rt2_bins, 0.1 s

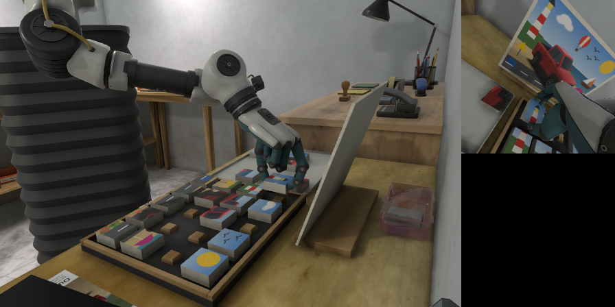R 372 -539 62, 0 1 -100, 64 -77 0, 40, tips 15 19 124, 24 74 125, 7 74 126, -10 42 56, -22 41 51. Base. Camera 120 -1061 292, 28 91 -29, 95 -31 -5

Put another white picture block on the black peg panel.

0 128 128 125 128 128 128 189 128 128 128 128 128 128 128 128 128 128 128 128 128 128 128 128 128 128
